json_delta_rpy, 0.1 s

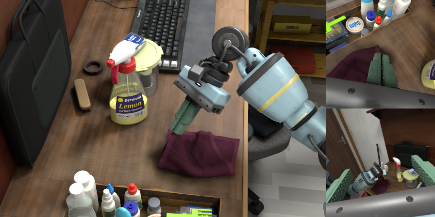R 408 -59 506, 16 98 -7, 99 -16 -2, 110. L 402 444 101, 10 64 -76, 99 -16 -1, 3. Camera -31 969 852, 47 -52 -71, -74 -67 0

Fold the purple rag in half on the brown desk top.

{"right": {"position": {"x": -0.1, "y": 0.1, "z": 0.0}}, "left": {"position": {"x": 0.3, "y": 0.5, "z": -1.0}, "rotation": {"roll": 0.1, "pitch": -0.4, "yaw": 0.1}, "grip": 0.05}}
